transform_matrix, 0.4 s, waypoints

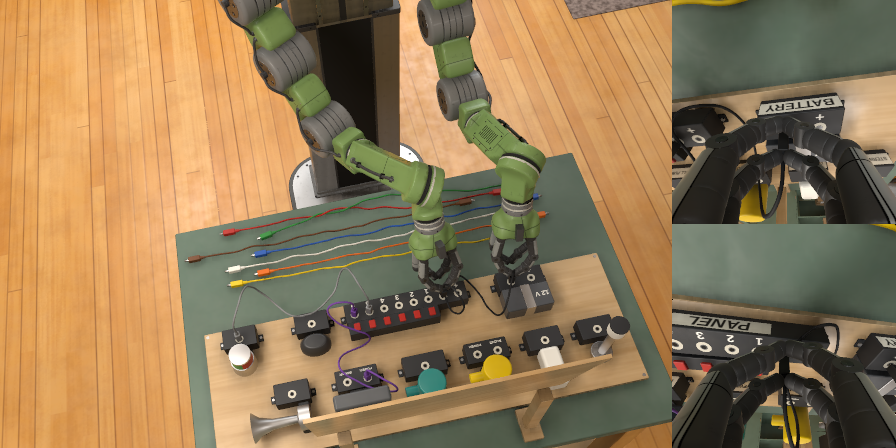R 596 65 83, 38 7 -92, -18 98 0, 0, tips 18 -3 145, 18 6 146, -18 8 146, -18 -8 146. L 596 222 83, 37 -6 -93, 17 99 0, 0, tips 18 3 145, 18 -6 146, -18 -8 146, -18 7 146. Base. Camera 1219 -164 1496, -49 3 -87, 19 98 -8
right matrix: -0.909 -0.176 0.378 0.596 -0.162 0.984 0.070 0.065 -0.385 0.002 -0.923 0.083; gripper: 0.000; thumb: 0.018 -0.003 0.145; index: 0.018 0.006 0.146; middle: -0.018 0.008 0.146; ring: -0.018 -0.008 0.146
left matrix: -0.912 0.170 0.372 0.596 0.159 0.985 -0.061 0.222 -0.377 0.004 -0.926 0.083; gripper: 0.000; thumb: 0.018 0.003 0.145; index: 0.018 -0.006 0.146; middle: -0.018 -0.008 0.146; ring: -0.018 0.007 0.146
base: 0.000 0.000 0.000

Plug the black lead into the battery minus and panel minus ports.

right matrix: -0.916 -0.178 0.360 0.596 -0.165 0.984 0.066 0.065 -0.366 0.000 -0.930 0.073; thumb: 0.018 0.029 0.122; index: 0.018 -0.037 0.109; middle: -0.018 -0.038 0.108; ring: -0.018 0.039 0.108
left matrix: -0.920 0.171 0.353 0.595 0.158 0.985 -0.064 0.221 -0.359 -0.003 -0.933 0.073; thumb: 0.018 -0.028 0.122; index: 0.018 0.038 0.109; middle: -0.018 0.037 0.109; ring: -0.018 -0.038 0.108
